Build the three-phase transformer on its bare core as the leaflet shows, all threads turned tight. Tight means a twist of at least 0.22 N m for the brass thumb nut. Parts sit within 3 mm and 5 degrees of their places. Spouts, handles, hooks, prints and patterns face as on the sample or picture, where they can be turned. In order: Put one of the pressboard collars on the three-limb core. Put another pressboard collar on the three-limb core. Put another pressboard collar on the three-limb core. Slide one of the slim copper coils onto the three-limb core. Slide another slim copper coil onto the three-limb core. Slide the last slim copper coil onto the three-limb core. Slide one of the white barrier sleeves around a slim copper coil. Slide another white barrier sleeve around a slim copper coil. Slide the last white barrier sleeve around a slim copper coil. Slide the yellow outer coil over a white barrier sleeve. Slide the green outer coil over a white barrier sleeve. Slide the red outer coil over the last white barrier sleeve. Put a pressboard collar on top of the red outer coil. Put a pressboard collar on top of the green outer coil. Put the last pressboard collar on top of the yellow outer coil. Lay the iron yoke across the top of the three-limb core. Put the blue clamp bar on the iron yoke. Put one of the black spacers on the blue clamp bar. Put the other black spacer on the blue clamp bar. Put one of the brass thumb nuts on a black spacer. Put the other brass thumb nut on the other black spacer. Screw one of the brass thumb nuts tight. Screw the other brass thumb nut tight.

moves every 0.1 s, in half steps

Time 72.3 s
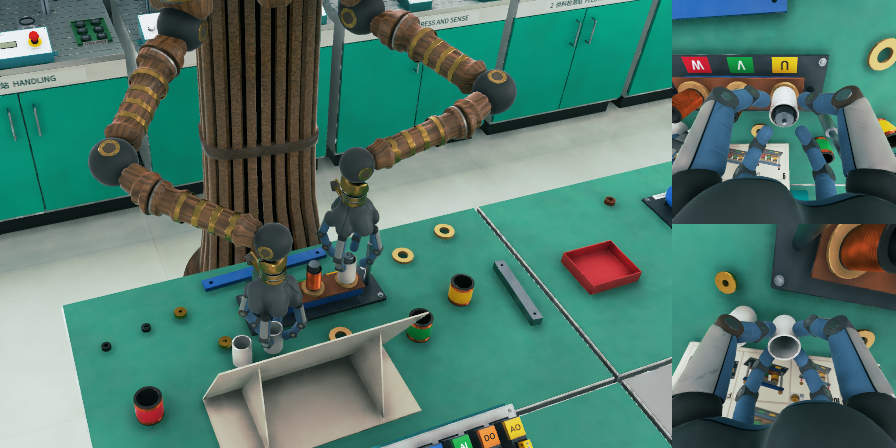C540 R477844564500600500597500478040t500470678i530500678m500530678r470500678e385759612 L521829615500600500538500592059t500540679i540500679m500461679r460500679e605741675

R513418525500506500500e502462490 L503410503500496500500t500504500i503500500m500496500r497500500
R520416541500506500500e504462489 L512402501500494500500t500507500i507500500m500492500r493500500
R526420554500506500500e509468490 L523410503502492499500
R532428562501506502500e514476492 L536426502502490499500
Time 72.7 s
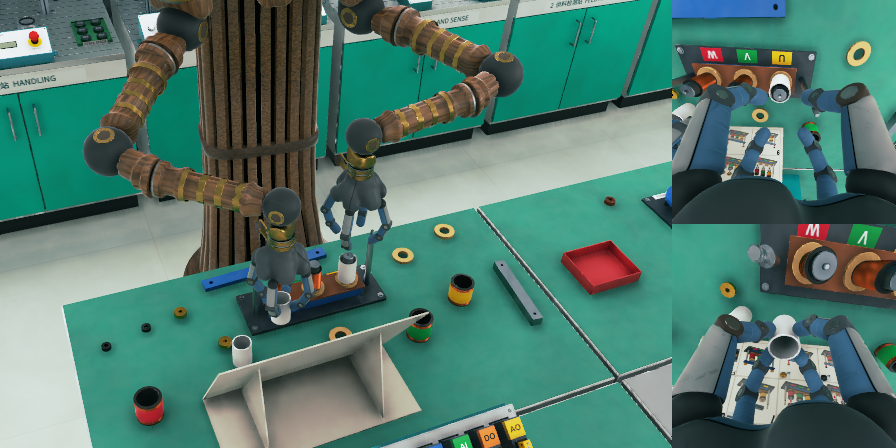C540 R481826572500600499596500473040t500470678i530500678m500530678r470500678e383751610 L524810615500600500534500594072t500546679i545500679m500455679r455500679e608730677

R537436569503506501500e520478491 L548444501500490500500
R541444574502506499500e525482491 L561466499500490500500
R541450578500506500500e529486492 L574484500500488500500
R542460582500508500500e534490492 L588504501500488500500
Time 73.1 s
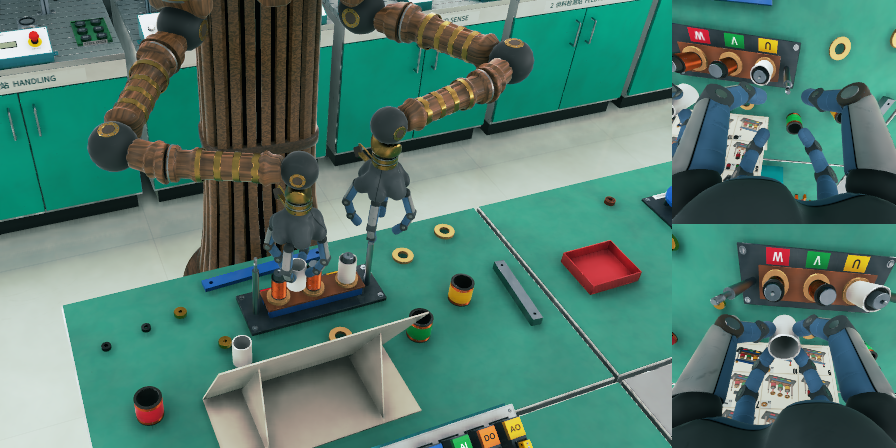C540 R491813589500600499595500468040t500470678i530500678m500530678r470500678e387747609 L539801615500600500525500597074t500547679i547500679m500453679r453500679e615725685

R543472584503508501500e538496492 L595520502500488500500
R541488578503506501500e539506494 L597534501500488500500
R535500565502506499500e533512496 L594542500500490500500
R523510547502506499500e523512498 L590548500499490498500
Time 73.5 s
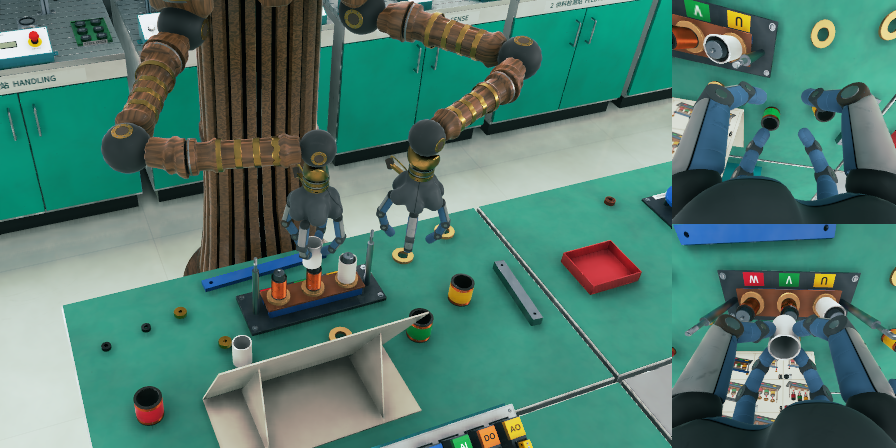C540 R499811605500600499593500463040t500470678i530500678m500530678r470500678e394747607 L560810615499600500517500598074t500547679i547500679m500453679r453500679e623729697

R513514529502504499500 L585552500499490498500
R504510514 L583556501499490498500
L582558499499490498500
L581560500499488498500e509542526
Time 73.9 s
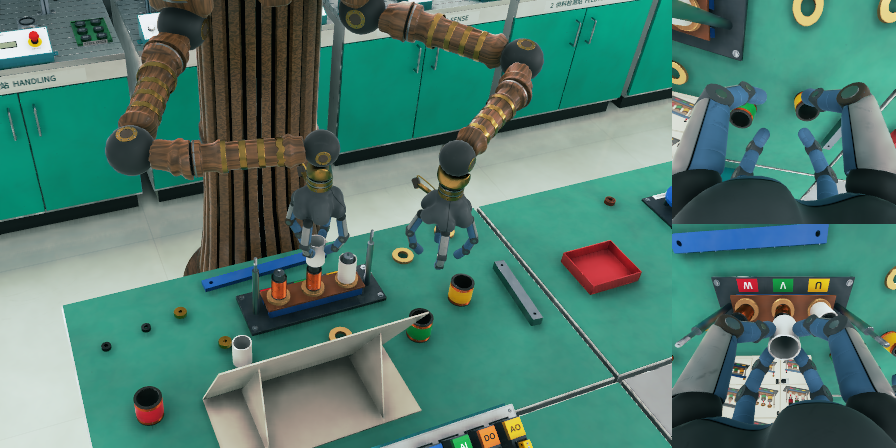C540 R500813607500600500592500462040t500470678i530500678m500530678r470500678e396748607 L579822614500600500510500600074t500547679i547500679m500453679r453500679e627735706

L576560499499488498500
L571560502499488498500
L562552501499488498500
L542540501499486498500
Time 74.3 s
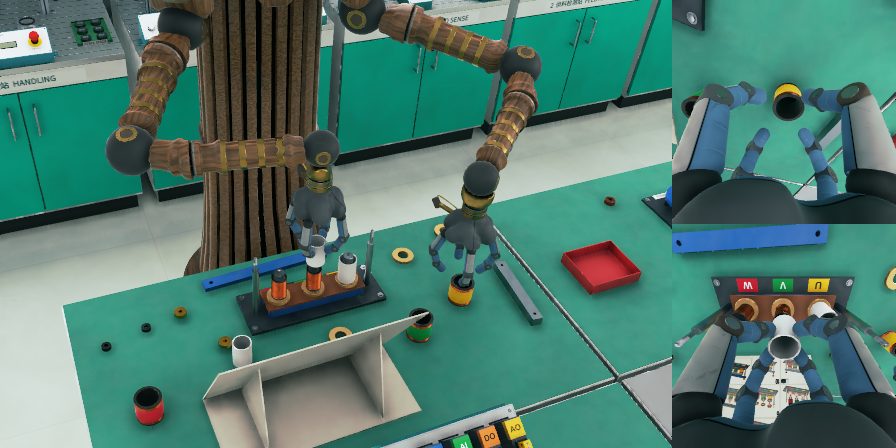C540 R501813607500600500592500462040t500470678i530500678m500530678r470500678e396748607 L594835614500600500500500600074t500547679i547500679m500453679r453500679e628742711

R496498502 L524526500499488498500
L509510500
hold
hold
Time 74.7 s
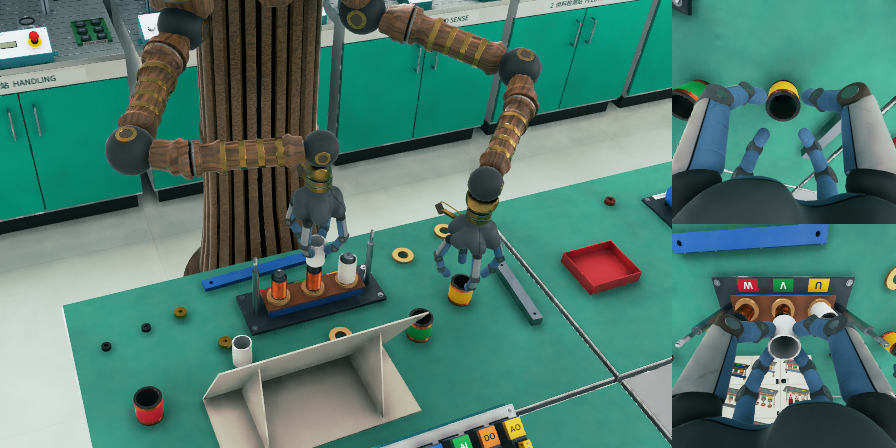C540 R500813607500600500592500462040t500470678i530500678m500530678r470500678e396748607 L596838614500600500496500600074t500547679i547500679m500453679r453500679e628744712

hold
hold
hold
L496498500
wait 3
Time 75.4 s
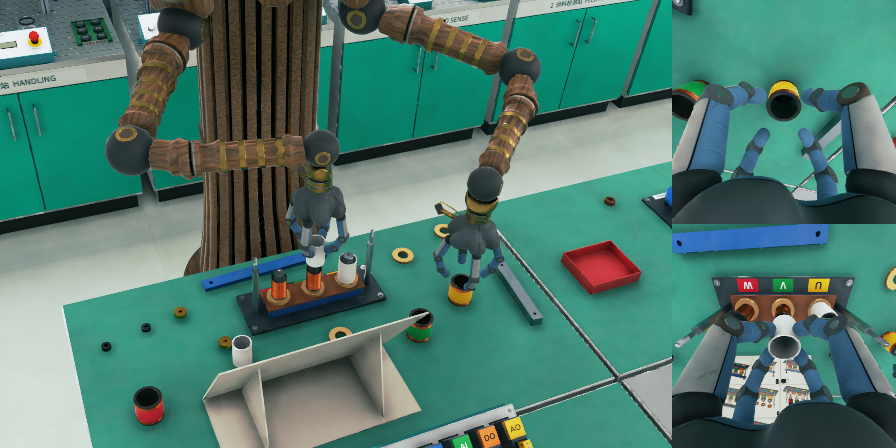C540 R500813607500600500592500462040t500470678i530500678m500530678r470500678e396748607 L596838614500600500496500600074t500547679i547500679m500453679r453500679e628744711

R496512500
R495526498t500509496i488501495m500488495r512502495
R496526500
R498520501
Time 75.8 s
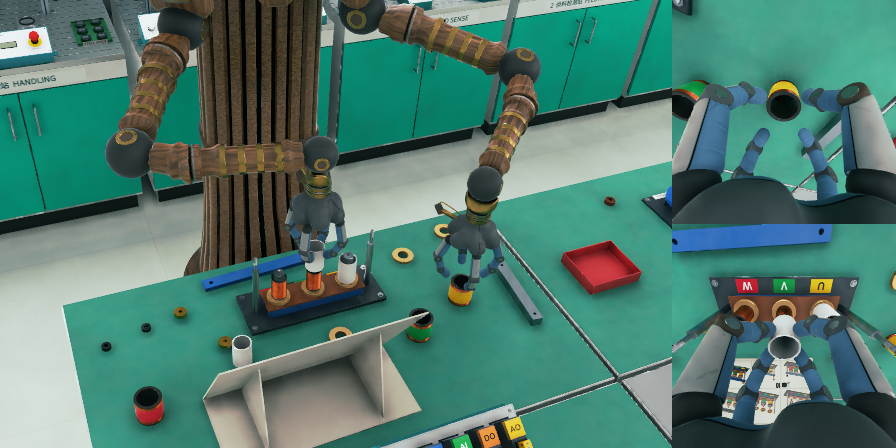C540 R500817607500600500592500462040t500471678i530501678m500531678r470500678e396751608 L596838614500600500496500600074t500547679i547500679m500453679r453500679e628744711

R498516501
R496514502
hold
hold
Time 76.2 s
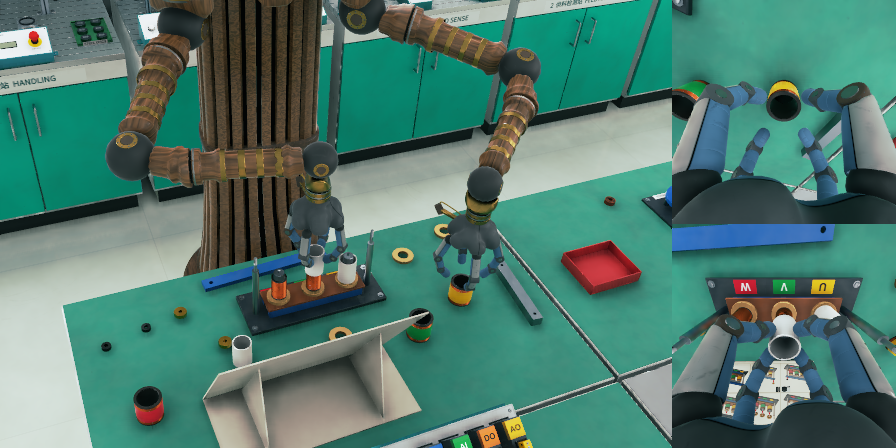C540 R500820607500600500592500462040t500471678i530501678m500531678r470500678e395753608 L596838614500600500496500600074t500547679i547500679m500453679r453500679e628744711

hold
R498518501
R498536501e503516503
R497544503e506518504
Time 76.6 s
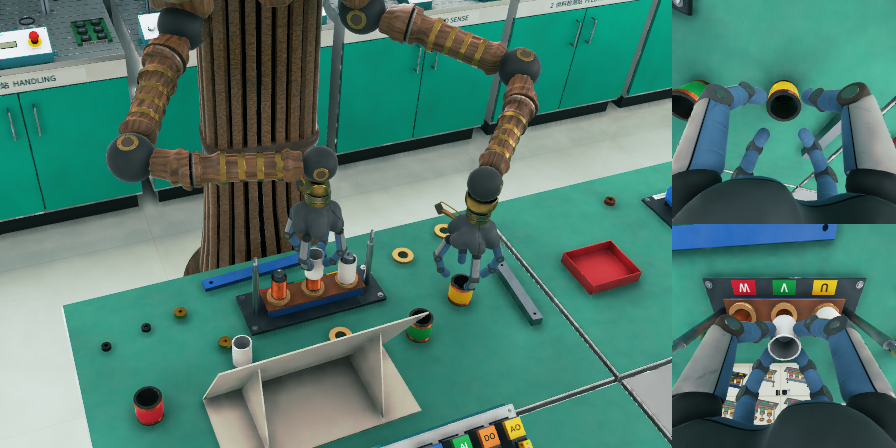C540 R500824606500600500592500462040t500471678i530501678m500531678r470500678e396754609 L596838614500600500496500600074t500547679i547500679m500453679r453500679e628744711

R499544503
R498542501
R496534502t500507497i491500496m500490496r509501496
R496520502t500502499i497500499m500497499r503500499
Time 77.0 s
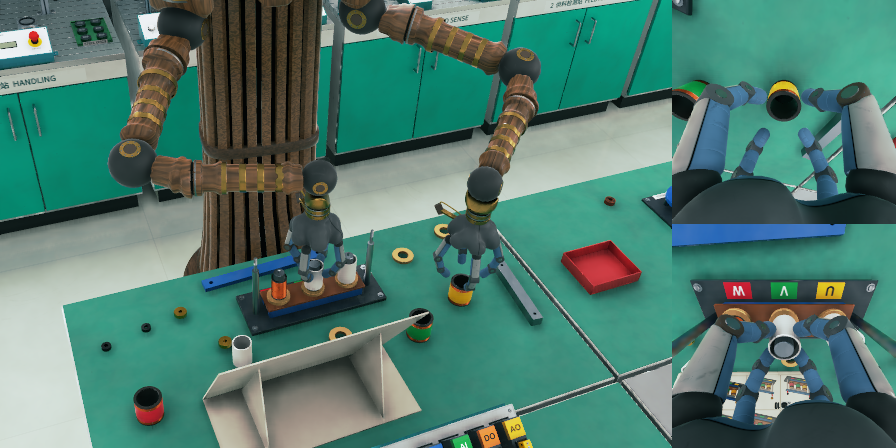C540 R500832607500600500592500462040t500471678i530501678m500531678r470500678e396759610 L596838614500600500496500600074t500547679i547500679m500453679r453500679e628744711

Rt500499500i501500500m500501500r499500500
R498500501t500499500i501500500m500501500r499500500
Rt500498500i502500500m500502500r498500500
Rt500498500i502500500m500502500r498500500
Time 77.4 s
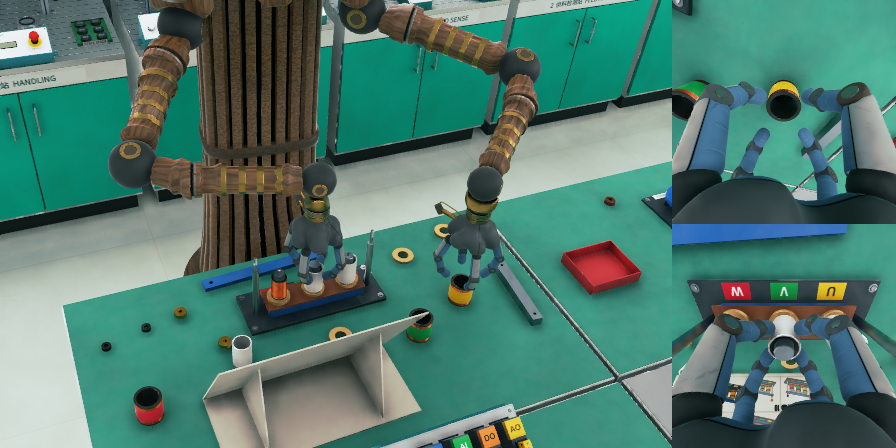C540 R500834607500600500592500462044t500469678i532501678m500533678r468500678e396760610 L596838614500600500496500600074t500547679i547500679m500453679r453500679e628744711

Rt500493500i506500500m500506500r494500500
Rt500492500i507500500m500507500r493500500
Ri506499501
R497486503m500503501r496500501
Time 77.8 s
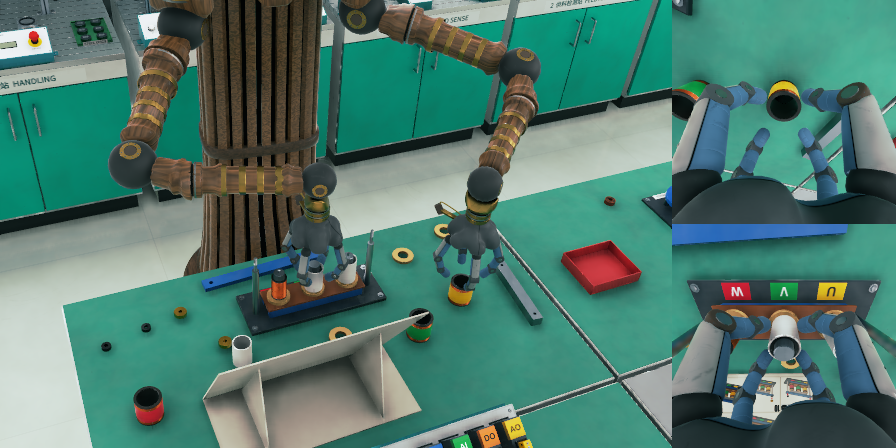C540 R500834607500600500592500462060t500460678i539500678m500540678r461500678e396760610 L596838614500600500496500600074t500547679i547500679m500453679r453500679e628744711

R497466503
R498452501e503474492
R497448499e505470491
R496450491e504474494
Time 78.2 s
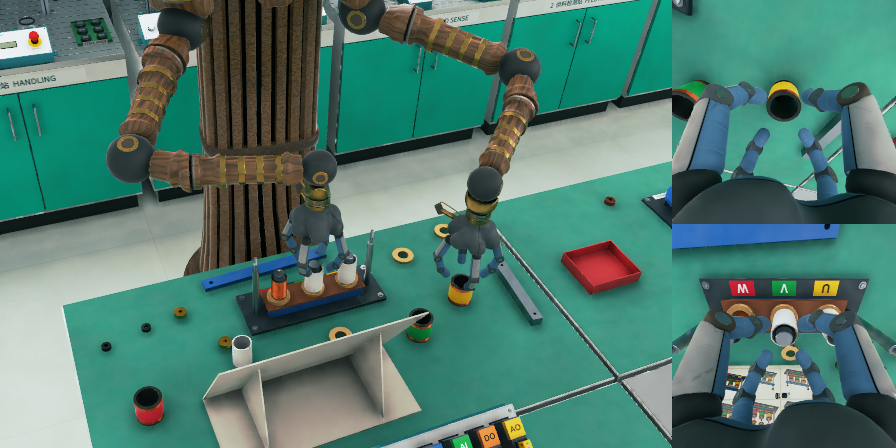C540 R500824606500600500592500462061t500460678i540500679m500540679r460500679e395755609 L596838614500600500496500600074t500547679i547500679m500453679r453500679e628744711

R493454479e500478496
R484458459e489474496
R473458438
R460466424
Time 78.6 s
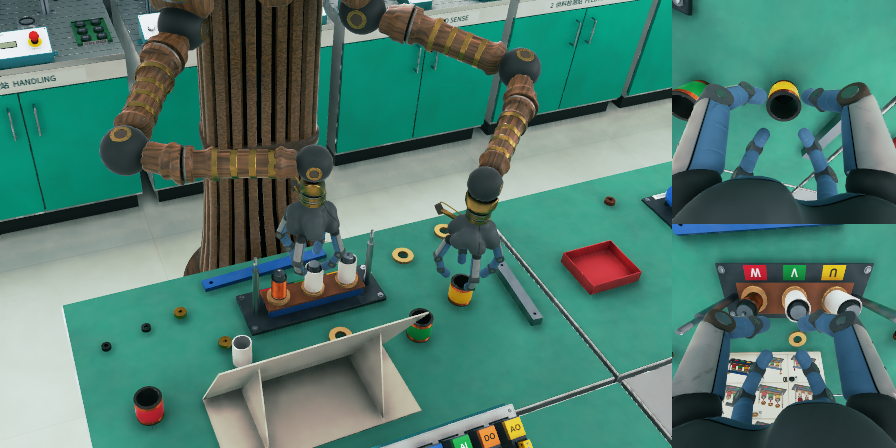C540 R496815596500600500592500462061t500460678i540500679m500540679r460500679e393749608 L596838614500600500496500600074t500547679i547500679m500453679r453500679e628744711

R450482417
R442500416
R437516421e464498507
R435530426e466502508
